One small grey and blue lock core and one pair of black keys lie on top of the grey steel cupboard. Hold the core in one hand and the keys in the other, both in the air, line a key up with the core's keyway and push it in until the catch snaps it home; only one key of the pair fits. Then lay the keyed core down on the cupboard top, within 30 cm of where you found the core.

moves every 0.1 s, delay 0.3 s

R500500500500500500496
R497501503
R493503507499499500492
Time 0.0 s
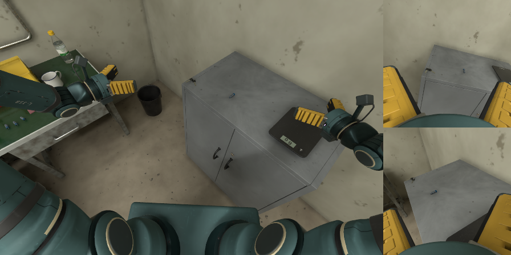C556 R594604341472525593596502529087e589519258 L444595366573510568569491428087e412523280

R486506513498499499500
R479509520497499499489
R472511527497498498500
R467513532496498498496
R464515534495498498500
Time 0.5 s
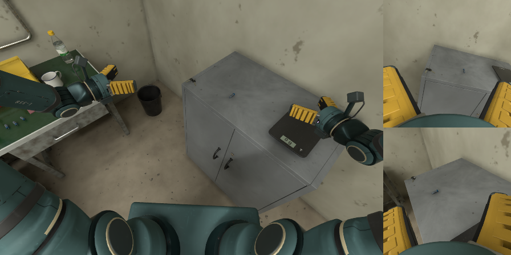C556 R590606345471526592595501530077e589519260 L444595366573510568569491428087e412523280

R463515535495498498495
R462515535496497498500
R463515535496497498495
R464515535495498498500
R462515536495498497495
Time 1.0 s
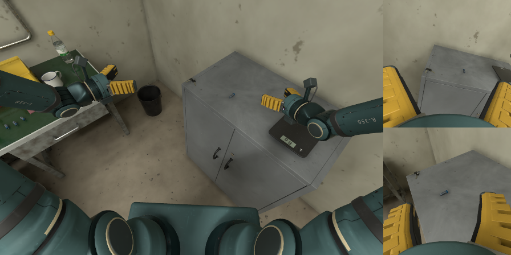C556 R571613363468534588594500534069e589523274 L444595366573510568569491428087e412523280

R464514534496498497500
R463515535496497498494
R464515535495497498500
R463515536495498498495
R463514535496498498500
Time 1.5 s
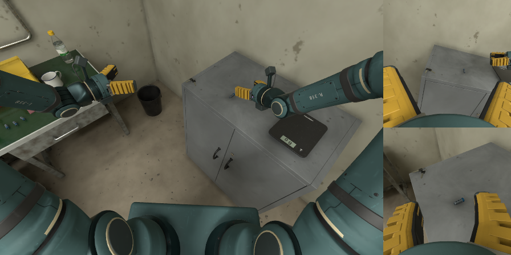C556 R552621381466543584592500538058e584530292 L444595365572510568569491428087e412523280

R463514535496498498495
R464515535496498498500
R464515536495497498494
R464515535495497497500
R464515536496498497495e467524525
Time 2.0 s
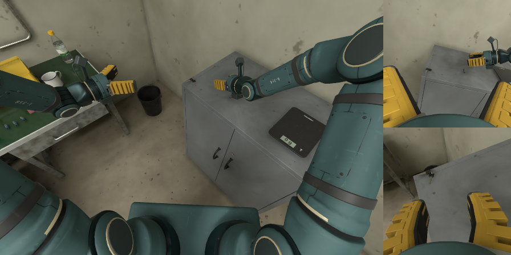C556 R532629400463551578590500543049e572539309 L444595366572510568569491428087e412523280

R463515535496498498500e468528524 L500500500
R463515536496498498500
R468517533496498498500
R471519530497498498500
R479521524498499499500
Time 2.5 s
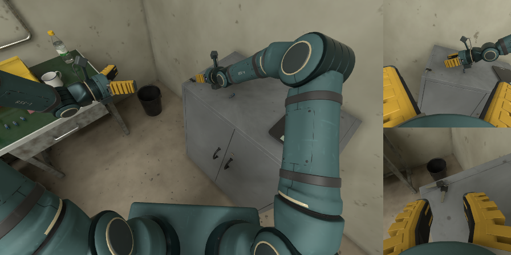C556 R512637418462559571588500547041e557553323 L444595366572510568569491428087e412523280

R484521519
R491517513500500500500
R496513508
R499508504
hold
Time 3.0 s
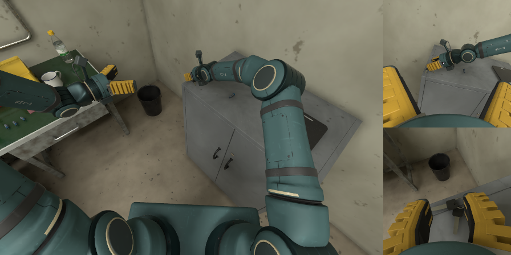C556 R499647431461563567587500549041e550573332 L444595365573510568569491428087e412523280

hold
hold
R499501504500501500476
R498501510500502500460
R497502516500503499500
R498503520500504499500
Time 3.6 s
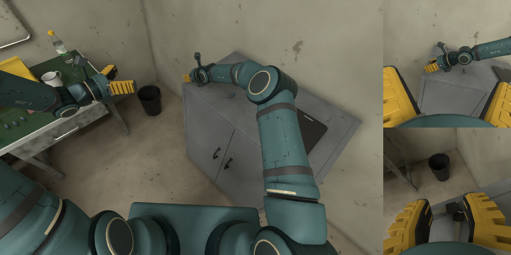C556 R498650433461563568587500549041e549579333 L444595366573510568569491428087e412523280

R497506517
R498508512500502500500
R499509508
R498508505
R500506502500501500500
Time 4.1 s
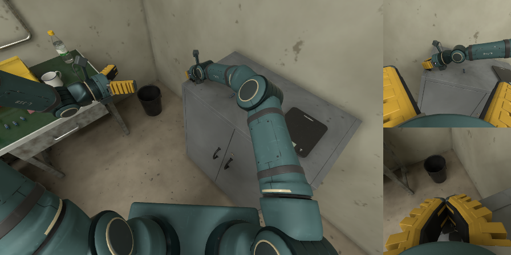C556 R497652441465563569589500545000e544588335 L444595366573510568569491428087e412523280

R502502499500502500500
R504500496500505500500
R507500494500509500500
R510500492500513500500
R513501490500515500500
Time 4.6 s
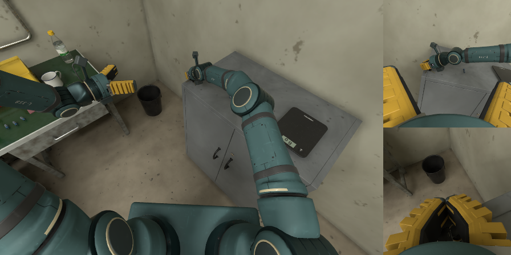C556 R497655443467563570590500543000e542594335 L444595365573510568569491428087e412523280

R515500489500516500500
R516499488500518500500
R515499487500518499500
R512500486500517499500
R511500485500518499500
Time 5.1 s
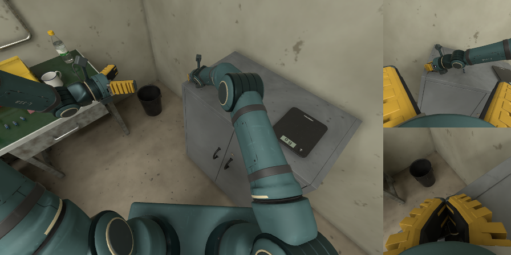C556 R502656438482563575597500523000e527579332 L444595366573510568569491428087e412523280

R510501485499518499500
R508501487499514499500
R506501490500510500500
R503497496500506500500
R501492501
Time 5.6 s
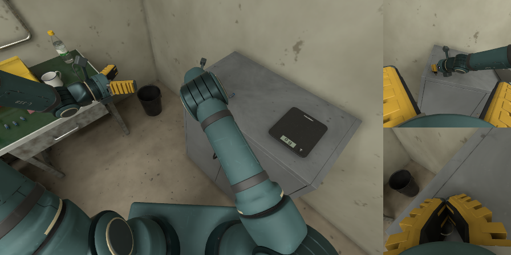C556 R509655431507563577600500491000e504576323 L444595366573510568569491428087e412523280

R500488502500497499500
R499488500500493500500
R498493498500488500500e512485502
R498497498500483500515e514488503
R497502497500480500500
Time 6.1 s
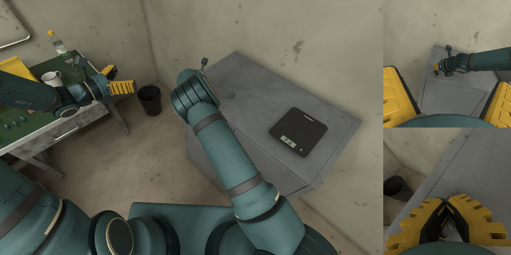C556 R511652429513563577599500483000e501575321 L444595365573510568569491428087e412523280

R498501497500480500520
R498500497500480500500
R498500498500480501503
R498501498500481501500
R498501498500481500503
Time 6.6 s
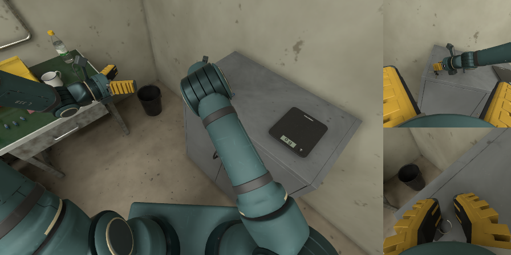C556 R510650428491563577599500512022e508569323 L444595366573510568569491428087e412523280

R497500497500480500500
R498500497500480500504
R498500498501480501500
R498501498500481501503
R498501498500481500500
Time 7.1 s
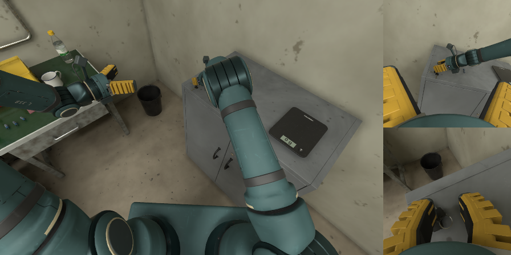C556 R508650427465563569589500546031e520567327 L444595366573510568569491428087e412523280

R498500498500481500500
R498500498500484500500
R499501498500489500500
R499500499500494500500
hold
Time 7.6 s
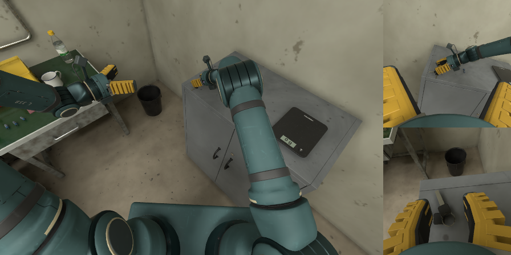C556 R507650425442562553568500574041e527572330 L444595366573510568569491428087e412523280

hold
hold
R499501501500501501494
R498502501500504501500
R497502502500506500489
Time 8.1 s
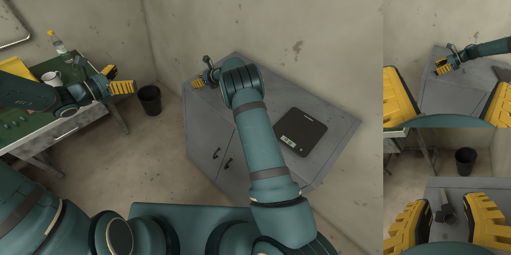C556 R507650425437562547559500580041e529575331 L444595366573510568569491428087e412523280

R496502502501507500500
R496503503501507500500
R496503503500508500494e490499498
R496503503500507500500
R495503502500507500500
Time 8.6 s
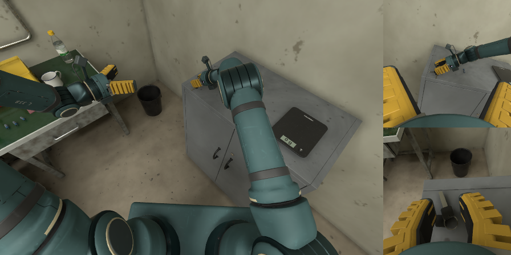C556 R506651426441561552566500575032e528574331 L444595366573510568569491428087e412523280

R496505502500506501496
R497505502
R499505501500502500500
R499504501
R499504500
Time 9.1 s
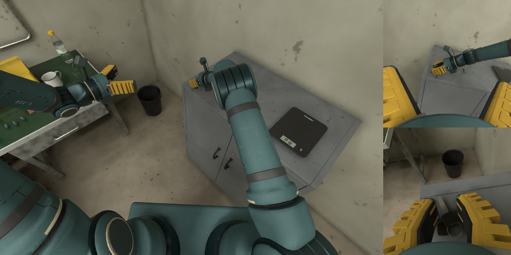C556 R504654427447561559575501567025e524574330 L444595366573510568569491428087e412523280

R499504500
R499504501
R499504501
R500500500
hold
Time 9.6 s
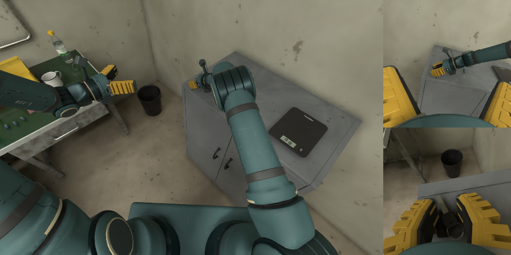C556 R503656427448561560575500566025e524576330 L444595366573510568569491428087e412523280

hold
hold
hold
hold
hold
R502500499
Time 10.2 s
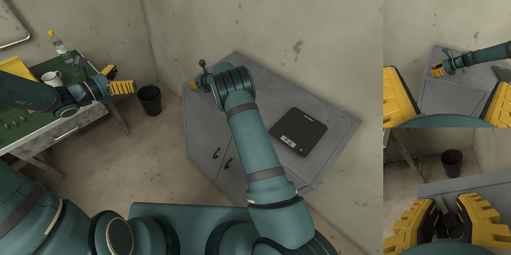C556 R503656427448561560575500566025e524576330 L444595366573510568569491428087e412523280

R503501498500500500493
hold
hold
hold
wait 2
R500501500500500500490
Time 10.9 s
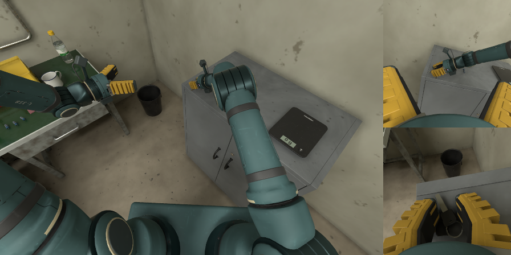C556 R504656427448561560575500566021e524576330 L444595366573510568569491428087e412523280

hold
hold
hold
R500501500500500500494
hold
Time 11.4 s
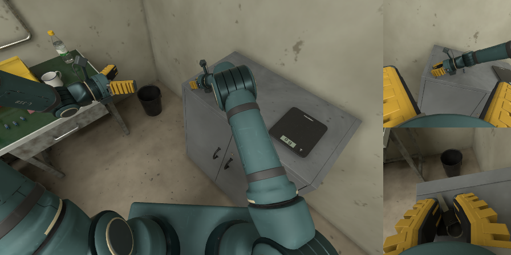C556 R504656427448561560575500566017e524576330 L444595366573510568569491428087e412523281

hold
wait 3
R499499500
R499498499
R500495499
R500493499
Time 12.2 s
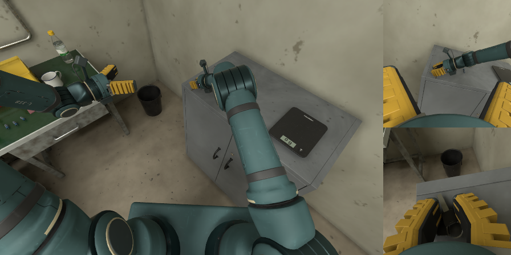C556 R504656427448561560575500566017e524576330 L444595366573510568569491428087e412523280

R500492499
R499493499
R500495499
hold
hold
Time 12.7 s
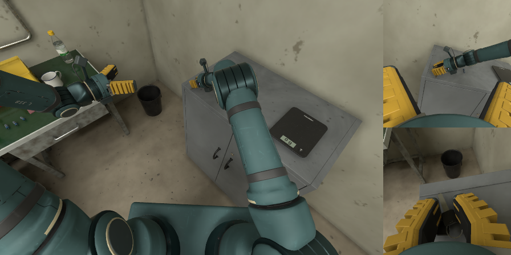C556 R504653426448561560575500566017e524573330 L444595366573510568569491428087e412523280

hold
R503496499501499499500 L505502502499500501496
R508491497503498498500 L512505504498500502492
R516483495506497497500 L522510508497501504500
R522478493509496496500 L530514511496501506487
R528475491511495495500e510476493 L538517515495500507500
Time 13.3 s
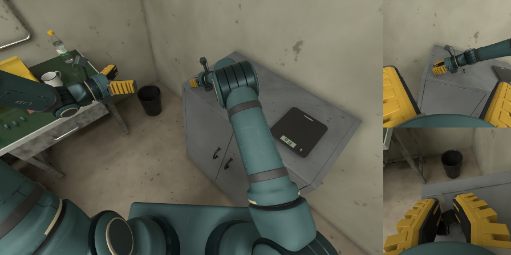C556 R504652426448561560575499566017e525571329 L445595366572511568569491428087e412523281

R531476490513494493500 L543519516494500508495
R532481490514493492500 L544520517493501509500
R531486491514493493500 L544520517493501509495
R531490491515493493500 L545520517493500509500
R530492490515493492500e511495499 L544520517493500509494
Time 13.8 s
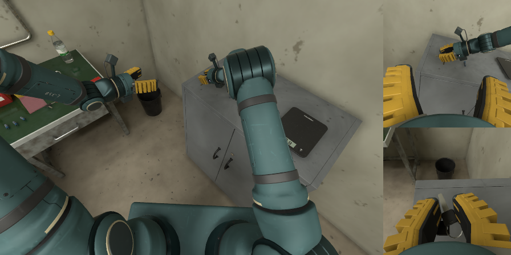C556 R516640422448555566569481570017e529560326 L462603372571524566569492428071e416525289

R531493490515492492500e511497500 L545520517493500509500
R530493491515492492500e513499501 L544520518494500509495
R530493491515493492500e515499501 L544520518494500509500
R530493490515493493500e516501501 L544520517493500508494
R530493490515493493500 L544519517493500508500
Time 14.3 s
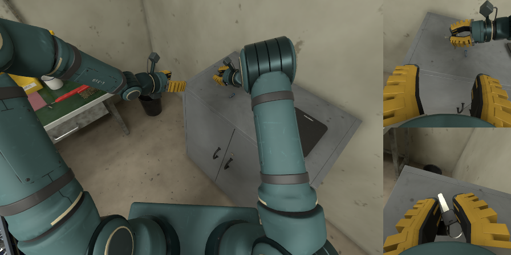C556 R533635417446543572555453569017e536555325 L485614382567543561569494428062e426530302

R530493490515493492500 L544520517494500509494
R531492490516492492500 L545520518494501509500
R530493490515492492500 L544520517494501509494
R530493490515493492500e517508503 L543520518493500508500
R530493490515493493500 L544520518493500508495
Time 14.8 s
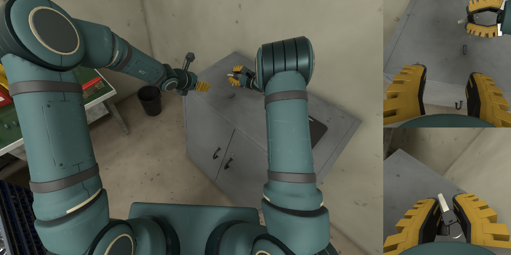C556 R549631411442531575538428559017e545555325 L509624391559560554569497428049e444537316

R531493490516493493500 L544520518494500509500
R530493491516493493500 L542520517494500508500
R531492490516492492500 L539523515495500507500
R530493490515492492500e520513502 L532525513496501506500
R530493490515493492500e519512501 L523524509498501504500
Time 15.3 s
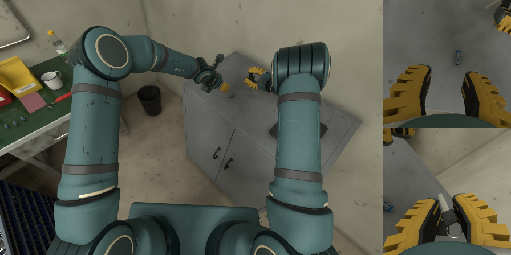C556 R565627406435518574520410540017e555559326 L532635400549575545569499427041e455555329

R529493490515493493500e520513500 L514522506499500502500
R527493491514493493500 L507518503
R522495493511495494500 L503512502
R516496495508496496500 L501506501
R510497496505497498500 L500502500
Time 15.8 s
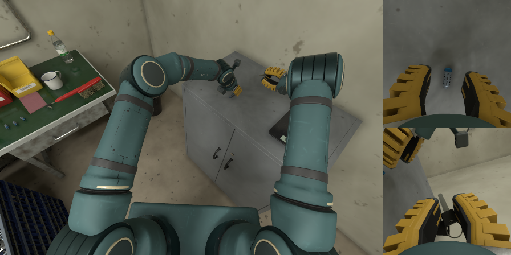C556 R581623401427508568502401514017e566565326 L548648406542582539568500427041e470574335

R505499498503499499500e508501498
hold
hold
hold
L500501500500500500488
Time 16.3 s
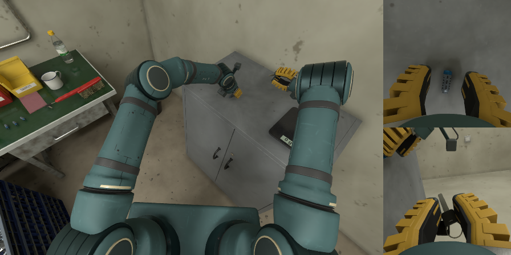C556 R589621398423504564495400501017e573568325 L548651406542582539568500427041e471576335

L500503499
L500505499500500500484
L500505499
L500505499
L500506499500500500497
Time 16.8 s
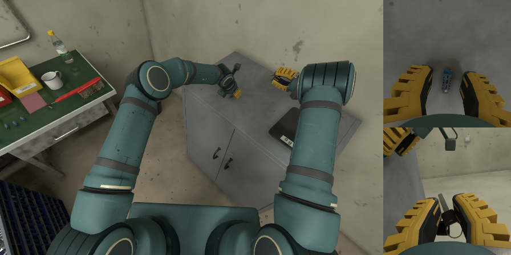C556 R589621398424504564495400500017e573568325 L548652406542582539568500427029e471576335

L500506499
L500506500
L500505500
L500504499
L500504499
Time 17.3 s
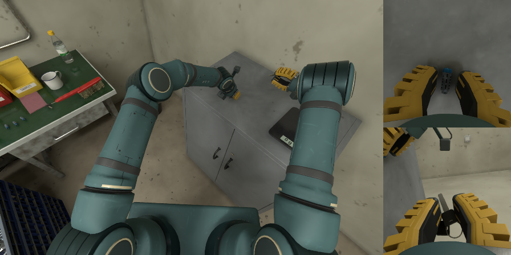C556 R589621398424504564495400500017e573568325 L549655406542582539568500427026e472578335

L500504499
L500500500
hold
hold
hold
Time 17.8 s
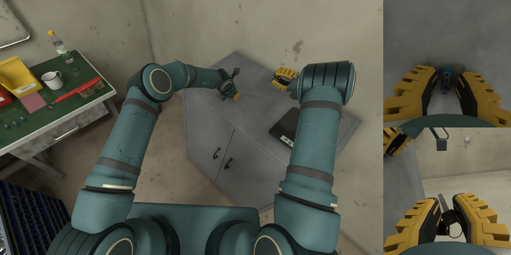C556 R589621398424504564495400500017e573568325 L549656405542582539568500427026e472579336

hold
hold
L500501500
L500501500500500500490
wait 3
L500502500500500500491
hold
L500502500
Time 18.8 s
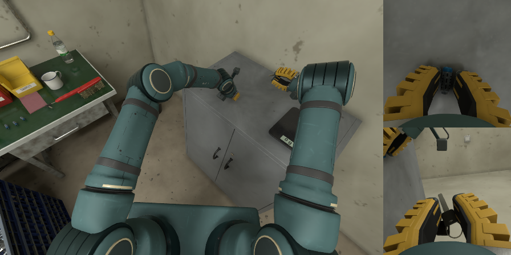C556 R589621398424504564495400500017e573568325 L549656405542582539568500427019e472579335

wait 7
L500500500
L500499499
L500496499500500500497
L500493499500500500506
L500491499
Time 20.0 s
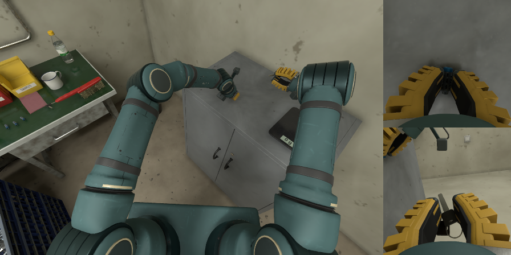C556 R589621398424504564495400500017e573568325 L548656405542582539568500427011e472578335

L500492499
L500495499500500500508
hold
hold
hold
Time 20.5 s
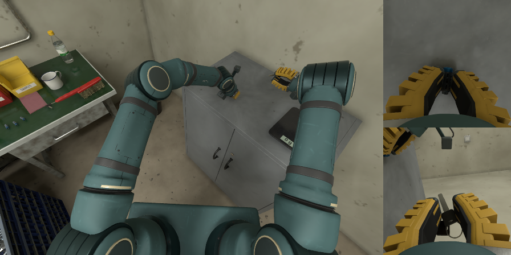C556 R589621398424504564495400500017e573568325 L548653405542582539568500427010e471576335

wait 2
R498501499 L500498499500502499500
R495503498 L500495498500504498500
R491506496 L500491496501507497500
R488508495 L500489495502510496500
R485510493 L500488493502513495500
R483512492 L500488493502515494500
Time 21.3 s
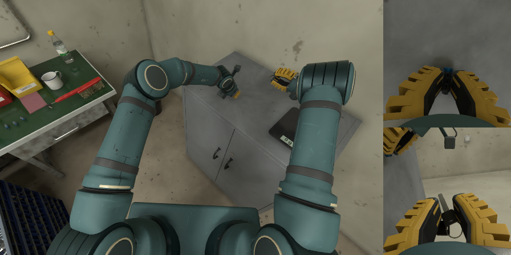C556 R588622398424504564495400501017e573568325 L548652404544581538566499425011e469576335

R482513492e499496499 L500490493502516493500
R482513492500499500500e499495498 L500492493502517493500
R482512492 L500494493502517493500
R482512492 L500493494502516493500
R483511494 L500494494503516493500
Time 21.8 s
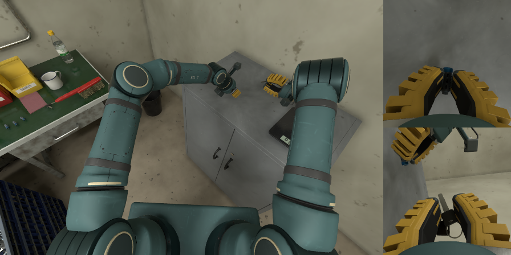C556 R580627394424504564495400500017e570566326 L549646401559575529547497412011e457580337

R485510495 L500494493503516493500
R486508497499499500500 L501494493502516493500
R487506498 L500494494502515494500
R488505499 L500495494502514494500
R490504500 L500496495502511495500
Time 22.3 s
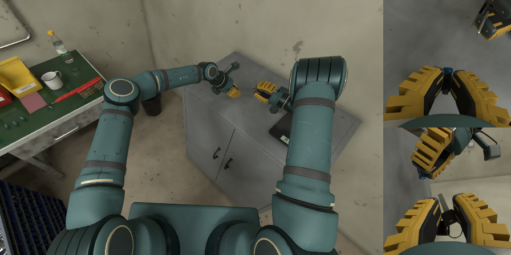C556 R571633390423504564495400500017e567566326 L549642397574566512518498402011e448595339

R491504501 L500497496501508496500
R492503501 L500498498501505498500
R493502500
R496501500e494501502
hold
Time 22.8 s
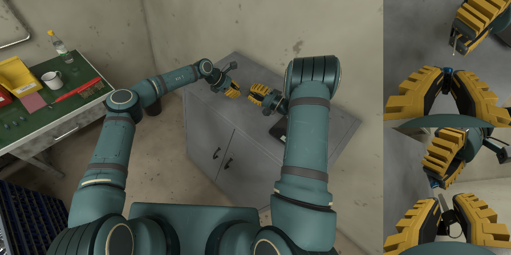C556 R565636390423505563495400501017e564566327 L549640394581558497496500400011e447604339

hold
R500500500
hold
hold
R499501500
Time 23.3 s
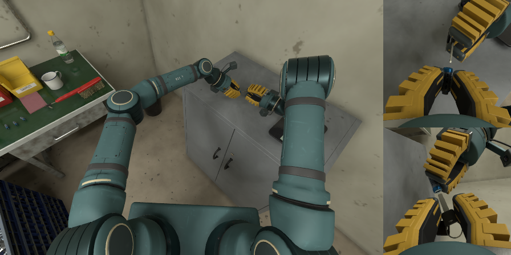C556 R563637390423504563495400501017e562566328 L548640394581558496494501400011e448604339

R498501501500500499500
R498501501
R498501501
hold
hold
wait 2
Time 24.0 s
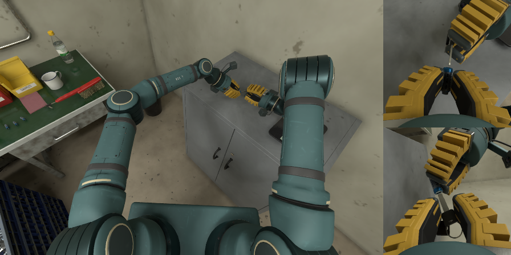C556 R562637390423505563494400501017e562566328 L549640394581558496494501400011e448604339

R499500501
R498500501
R497501500
R498501500
hold
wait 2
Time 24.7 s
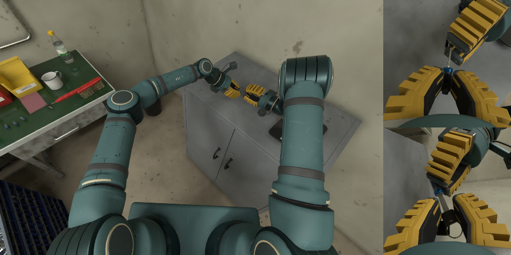C556 R561638391423505563494400501017e561566328 L549640394581558496494501400011e448604339

hold
R498501500
R496501500
R496501500
R496501500
R496502500
R496502500
hold
